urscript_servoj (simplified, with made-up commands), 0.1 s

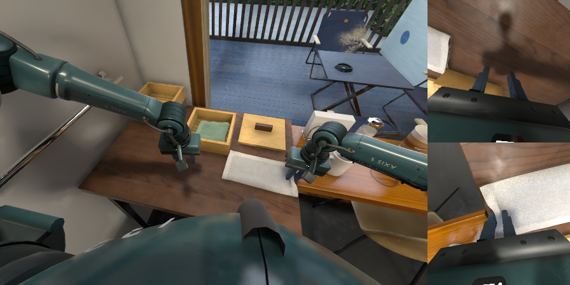R joints 65 45 -86 98 -107 74 -122, 452 -187 16, 1 9 -100, 7 99 9, 16. L joints 101 40 -126 117 -106 61 -89, 416 173 70, 17 3 -99, -17 99 0, 40. Torso joints 409. Base. Head 11 49. Camera 105 16 534, 65 13 -75, 20 -98 0
right: servoj([1.1412, 0.7808, -1.5064, 1.7043, -1.8607, 1.2957, -2.1345])
right: rq_move(218)
left: servoj([1.7710, 0.6954, -2.1911, 2.0363, -1.8496, 1.0574, -1.5598])
left: rq_move(162)
set_torso([0.409])
set_base([0.000, 0.000, 0.0000])
set_head([0.1995, 0.8490])

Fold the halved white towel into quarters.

right: servoj([1.1389, 0.7647, -1.5107, 1.6978, -1.8681, 1.2980, -2.1237])
right: rq_move(231)
left: servoj([1.7713, 0.6950, -2.1906, 2.0346, -1.8475, 1.0573, -1.5620])
set_base([0.000, 0.000, -0.0001])
set_head([0.2012, 0.8482])
